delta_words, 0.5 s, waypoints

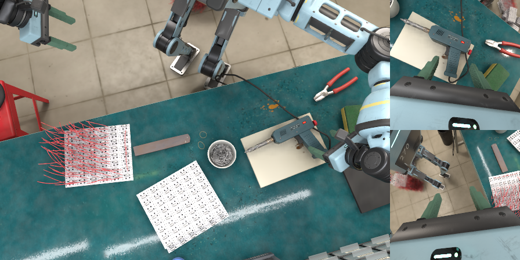R -330 780 434, 57 82 7, 11 0 -99, 68. L 377 943 175, -30 85 42, 81 -1 58, 74. Camera 1050, 0 98 22, 100 0 0

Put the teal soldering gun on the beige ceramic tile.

R right 0 L right 2 up 15 near 1 tipaway 0
